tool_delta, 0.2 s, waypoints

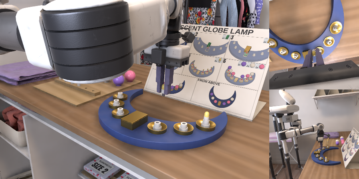R 82 216 607, -1 100 0, 77 1 -64, 12. Base. Camera 337, 0 34 94, 100 -1 0

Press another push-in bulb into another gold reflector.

R494549508499500501488 B500500500
